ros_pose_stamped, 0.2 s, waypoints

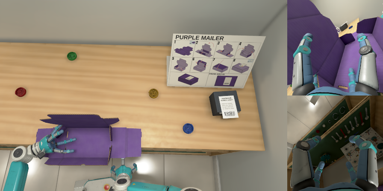R 293 -234 735, 43 0 -90, 90 -4 43, 92, tips 0 -53 123, 53 0 123, 0 53 123, -52 0 123. L 460 -3 896, 26 -97 1, -96 -26 13, 126, tips 0 74 122, 74 0 122, 0 -74 122, -68 0 126. Base. Camera 275 -328 1845, 33 -5 -94, -14 -99 1
right_pose: {position: {x: 0.2935, y: -0.2341, z: 0.7350}, orientation: {x: 0.704, y: 0.674, z: 0.161, w: 0.154}}
right_gripper: {position: 0.0925}
right_thumb: {thumb_x: 0.0000, thumb_y: -0.0529, thumb_z: 0.1233}
right_index: {index_x: 0.0530, index_y: 0.0000, index_z: 0.1233}
right_middle: {middle_x: 0.0000, middle_y: 0.0530, middle_z: 0.1228}
right_ring: {ring_x: -0.0524, ring_y: 0.0000, ring_z: 0.1234}
left_pose: {position: {x: 0.4598, y: -0.0031, z: 0.8965}, orientation: {x: 0.585, y: -0.389, z: 0.535, w: 0.470}}
left_gripper: {position: 0.1261}
left_thumb: {thumb_x: 0.0000, thumb_y: 0.0740, thumb_z: 0.1225}
left_index: {index_x: 0.0741, index_y: 0.0000, index_z: 0.1223}
left_middle: {middle_x: 0.0000, middle_y: -0.0740, middle_z: 0.1224}
left_ring: {ring_x: -0.0677, ring_y: 0.0000, ring_z: 0.1261}
base: {forward: 0.0000, left: 0.0000, turn_left: 0.000}

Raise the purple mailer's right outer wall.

right_pose: {position: {x: 0.3112, y: -0.2383, z: 0.7649}, orientation: {x: 0.685, y: 0.695, z: 0.154, w: 0.157}}
right_gripper: {position: 0.0932}
right_thumb: {thumb_x: 0.0000, thumb_y: -0.0530, thumb_z: 0.1233}
right_middle: {middle_x: 0.0000, middle_y: 0.0540, middle_z: 0.1227}
right_ring: {ring_x: -0.0522, ring_y: 0.0000, ring_z: 0.1233}
left_pose: {position: {x: 0.4577, y: -0.0017, z: 0.8860}, orientation: {x: 0.592, y: -0.392, z: 0.529, w: 0.466}}
left_gripper: {position: 0.1192}
left_thumb: {thumb_x: 0.0000, thumb_y: 0.0736, thumb_z: 0.1222}
left_index: {index_x: 0.0744, index_y: 0.0000, index_z: 0.1221}
left_middle: {middle_x: 0.0000, middle_y: -0.0685, middle_z: 0.1245}
left_ring: {ring_x: -0.1022, ring_y: 0.0000, ring_z: 0.1011}
base: {forward: 0.0001, left: 0.0000, turn_left: 0.000}
